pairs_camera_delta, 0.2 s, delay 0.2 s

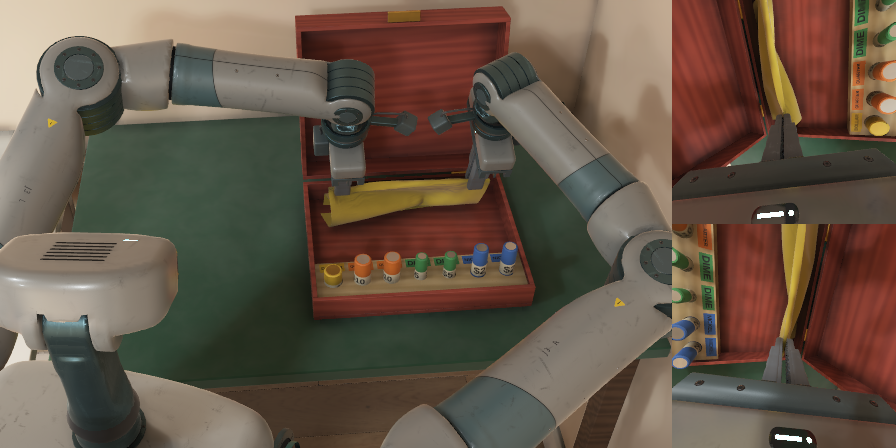R 221 -73 1443, -2 44 90, -7 -90 43, 7. L 10 -61 1430, -2 44 90, 8 90 -43, 2. Base. Camera 1044, 0 -72 -70

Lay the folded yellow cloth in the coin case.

R: position x=+5 y=+71 z=-1 rotation rx=-0.2 ry=-0.2 rz=+0.1 grip=-1 | L: position x=+4 y=+70 z=-1 rotation rx=-0.2 ry=+0.0 rz=+0.0 grip=-2
